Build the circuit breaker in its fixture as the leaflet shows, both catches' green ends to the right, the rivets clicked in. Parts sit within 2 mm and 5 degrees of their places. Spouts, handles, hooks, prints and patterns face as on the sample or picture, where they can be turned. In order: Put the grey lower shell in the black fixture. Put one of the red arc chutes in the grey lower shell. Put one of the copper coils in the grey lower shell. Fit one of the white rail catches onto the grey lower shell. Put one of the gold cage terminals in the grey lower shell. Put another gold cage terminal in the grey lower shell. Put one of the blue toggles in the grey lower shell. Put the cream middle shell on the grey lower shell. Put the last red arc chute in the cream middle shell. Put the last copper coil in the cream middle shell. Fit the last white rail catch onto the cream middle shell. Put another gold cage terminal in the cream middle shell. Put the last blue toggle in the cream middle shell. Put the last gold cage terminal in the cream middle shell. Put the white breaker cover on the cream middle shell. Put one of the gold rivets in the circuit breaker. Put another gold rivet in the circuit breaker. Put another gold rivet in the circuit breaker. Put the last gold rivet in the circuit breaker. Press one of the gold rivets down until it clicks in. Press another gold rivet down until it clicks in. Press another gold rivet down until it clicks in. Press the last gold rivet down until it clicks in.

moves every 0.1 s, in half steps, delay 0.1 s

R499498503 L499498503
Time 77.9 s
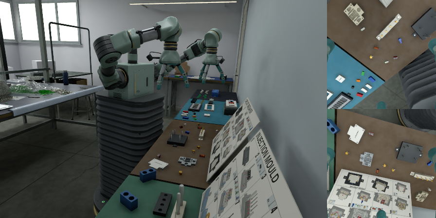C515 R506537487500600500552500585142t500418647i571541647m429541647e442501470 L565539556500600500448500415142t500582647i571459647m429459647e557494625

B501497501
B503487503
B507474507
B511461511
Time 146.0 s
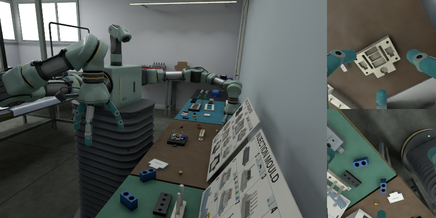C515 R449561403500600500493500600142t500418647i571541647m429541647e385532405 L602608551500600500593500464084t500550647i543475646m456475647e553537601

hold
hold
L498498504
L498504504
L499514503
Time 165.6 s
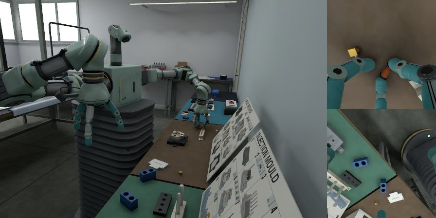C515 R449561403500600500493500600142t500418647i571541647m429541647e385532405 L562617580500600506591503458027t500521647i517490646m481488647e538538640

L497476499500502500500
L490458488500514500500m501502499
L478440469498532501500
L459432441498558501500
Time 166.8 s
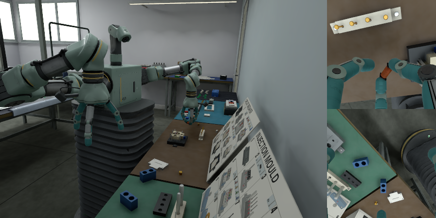C515 R449561403500600500493500600142t500418647i571541647m429541647e385531405 L539599545504600502496502400027t500521647i518490646m481488647e548524614

L425498387501612497500
L438508407501594497500
L451516432499570498500
L471526459499544498500
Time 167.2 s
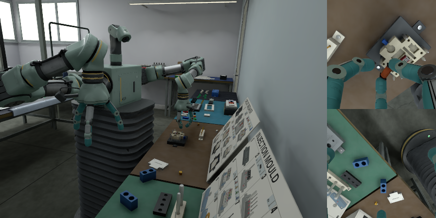C515 R449561403500600500493500600142t500418647i571541647m429541647e385532405 L528599527506600500439503420027t500521647i518490646m481488647e551520591

L485534481
L494532494
L498522501498502501500
hold
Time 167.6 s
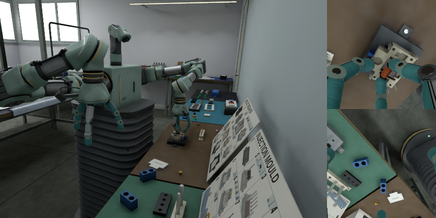C515 R449561403500600500493500600142t500418647i571541647m429541647e385531405 L525604523506600499429503430027t500521647i518490646m481488647e551522583

hold
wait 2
L497500502
hold
L497502502
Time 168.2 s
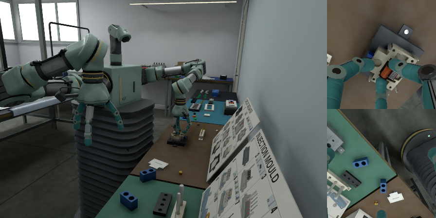C515 R449561403500600500493500600142t500418647i571541647m429541647e385531405 L525605523505600498429503430027t500521647i518490646m481488647e552523583

L499504503
L499504503
L499504503
hold
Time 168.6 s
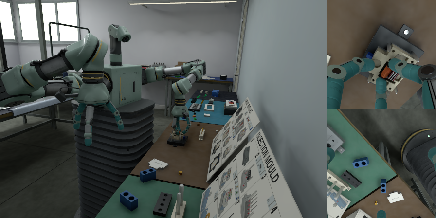C515 R449561403500600500493500600142t500418647i571541647m429541647e385531405 L525606523505600498429503430027t500521647i518490646m481488647e552524583

hold
hold
Lt500499499m501502499
Lt500499500m500501500
Lt500501500i501500500m499500500
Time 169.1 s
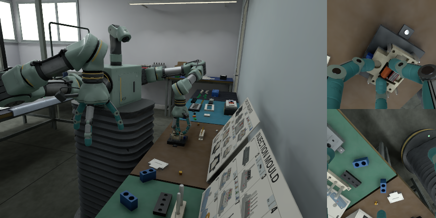C515 R449561403500600500493500600142t500418647i571541647m429541647e385531405 L525606523505600498429503430027t500521647i518490646m481488647e552524583

Lt500502500i502499500m498499500
Lt500504500i504498500m497498500
Li502498500m497498500
Lt500503500i502499500m498499500
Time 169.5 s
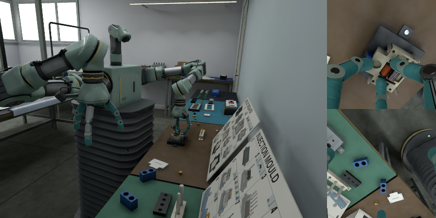C515 R449561403500600500493500600142t500418647i571541647m429541647e385531405 L525606523505600498429503430032t500524647i520489646m479487647e552524583

Li501499501
L499496503i502499501m500501500
L499486503500498500500
L500474504500494500500
L512468511500476500500
L526468519498452501500
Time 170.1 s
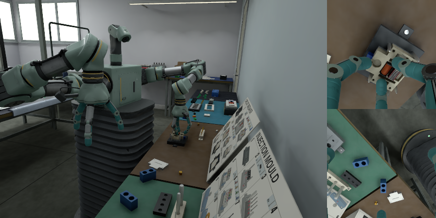C515 R449561403500600500493500600142t500418647i571541647m429541647e385531405 L525605523505600498429503429036t500526647i522487647m478487647e552523583

L547476532497420502500
L559482540494396502500
L568488546494380502500
L572490549494372502500
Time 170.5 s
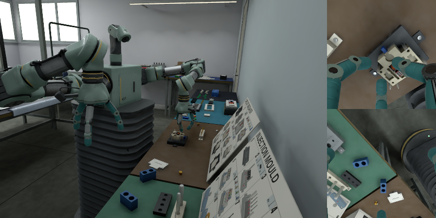C515 R449561403500600500493500600142t500418647i571541647m429541647e385531405 L531601526505600499458501409036t500526647i522487647m478487647e552523591

L574492548495370503500
L575494549495370503500
L574498548495370503500
L573500550495370503500e493522555
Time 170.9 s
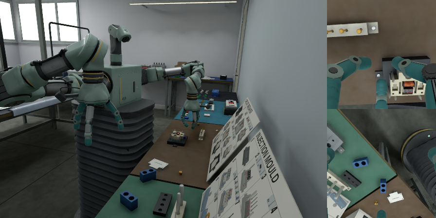C515 R449561403500600500493500600142t500418647i571541647m429541647e385532405 L543600533504600499528498404036t500526647i522487647m478487647e551527602

L572502549497370502500
L573502550497372502500
L574502548497372502500
L574502548497370502500
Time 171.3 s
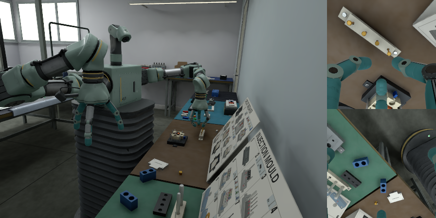C515 R449561403500600500493500600142t500418647i571541647m429541647e385532405 L555600541503600499584497446036t500526647i522487647m478487647e550531611

L574506548498370501500
L573506550498370501500
L572510549499370503500
L573510550498370501500
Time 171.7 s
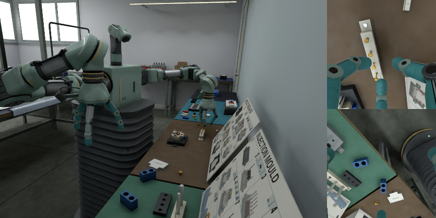C515 R449561403500600500493500600142t500418647i571541647m429541647e385532405 L567601548502600500599498515036t500526647i522487647m478487647e549535617

L574514548499370503500
L572516549498372501500
L570522545499376503500
L563526543500386500500
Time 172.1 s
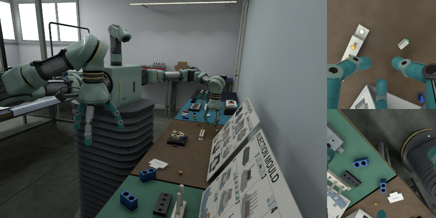C515 R449561403500600500493500600142t500418647i571541647m429541647e385532405 L579603556500600500564500577036t500526647i522487647m478487647e548539620

L548528533500412500500
L532528524500440500500
L516518514500468500500
L507510507
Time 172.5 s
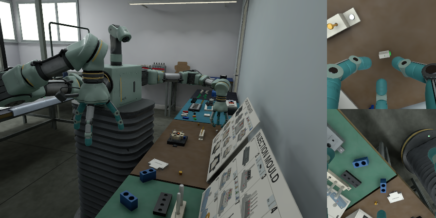C515 R449561403500600500493500600142t500418647i571541647m429541647e385532405 L588608562500600500515500599036t500526647i522487647m478487647e548544620

hold
hold
hold
L498508501500494500500i501500500m499500500
L499518503500490500500
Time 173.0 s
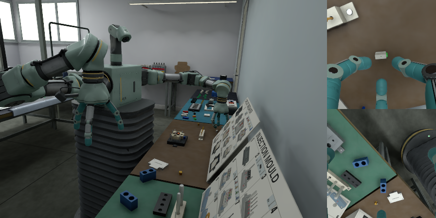C515 R449561403500600500493500600142t500418647i571541647m429541647e385532405 L589609562500600500509500600036t500526647i522487647m478487647e548545620

L499528503500486500500
L501532502500488500500
L501530502
L499526503
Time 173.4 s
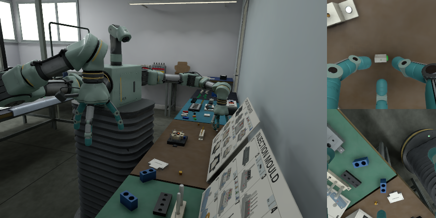C515 R449561403500600500493500600142t500418647i571541647m429541647e385532405 L589613562500600500503500600037t500526647i523487647m477487647e548547620

L499516503499498498500
hold
hold
hold
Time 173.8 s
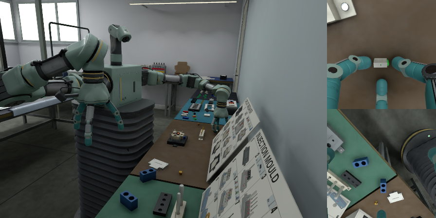C515 R449561403500600500493500600142t500418647i571541647m429541647e385532405 L589617562500600500501500600037t500526647i523487647m477487647e548549619

hold
Lt500494500i495502500m505503500
hold
Lt500494500i495503500m505503500
Lt500495500i495503500m505502500
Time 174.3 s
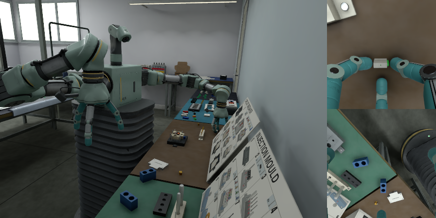C515 R449561403500600500493500600142t500418647i571541647m429541647e385532405 L589617562500600500501500600030t500522647i520488647m480489647e548549620

Lt500498499i498502499m503501499
hold
L498490501500502500500
L496478500
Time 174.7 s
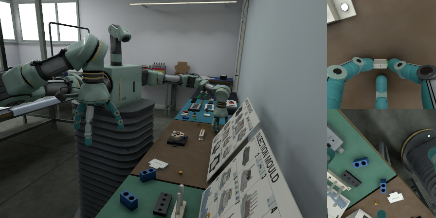C515 R449561403500600500493500600142t500418647i571541647m429541647e385532405 L589617562500600500501500600024t500520647i518489647m484491646e548549620

L484462494500516500500
L464450485500536500500
L439444472500566500500e500460504
L415446460500592500500e503456501
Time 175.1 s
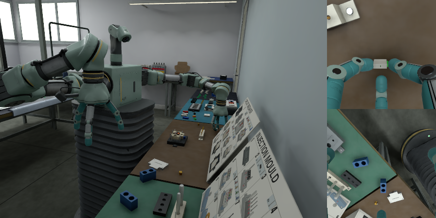C515 R449561403500600500493500600142t500418647i571541647m429541647e385532405 L587613561500600500508500600024t500520647i518489647m484491646e548547620

L398452452500612500500
L387462447500622500500
L384468446500626500500
L383474447501626502500
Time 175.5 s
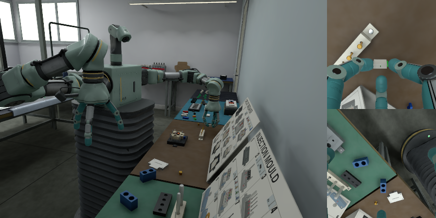C515 R449561403500600500493500600142t500418647i571541647m429541647e385532405 L573605554501600500559500581024t500520647i518489647m484491646e548540620

L383478447501626502500
L384482446501626502500
L384486446498628501500
L385488448498628501500
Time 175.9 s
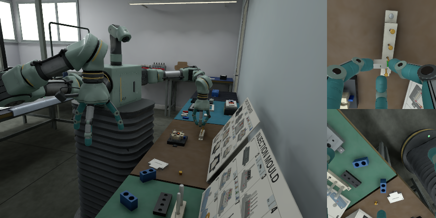C515 R449561403500600500493500600142t500418647i571541647m429541647e385532405 L554601545501600500597499523024t500520647i518489647m484491646e550536615

L384490449498628501500
L385492448500626500500
L385496448501626502500e510472401
L385502448501624502500
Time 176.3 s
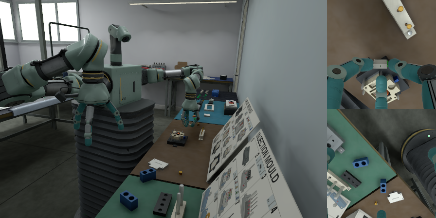C515 R449561403500600500493500600142t500418647i571541647m429541647e385531405 L536600536501600500589499454024t500520647i518489647m484491646e552532604

L396506453501614502500
L410510460498596501500
L435518473498570501500
L460524486498542501500
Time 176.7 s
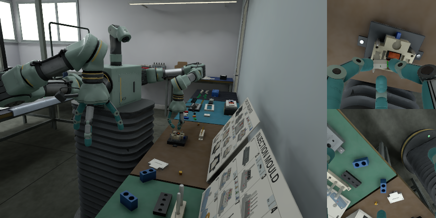C515 R449561403500600500493500600142t500418647i571541647m429541647e385532405 L519601528500600501543500410024t500520647i518489647m484491646e553529588

L481524496
L493516500
hold
hold
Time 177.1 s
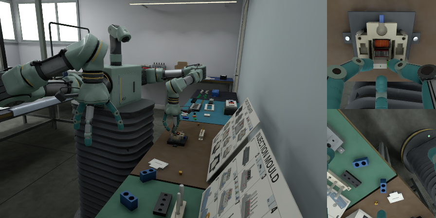C515 R449561403500600500493500600142t500418647i571541647m429541647e385531405 L514605526500600500525500403024t500520647i518489647m484491646e553531582

hold
L501500502
L501502502
L501504502
L499504503
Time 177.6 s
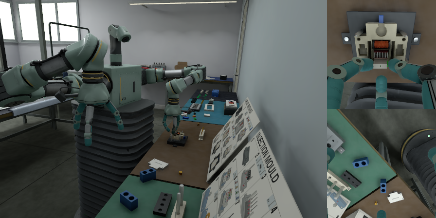C515 R449561403500600500493500600142t500418647i571541647m429541647e385531405 L514605526500600500526500403024t500520647i518489647m484491646e553531582

L498504501
hold
L498502501
hold
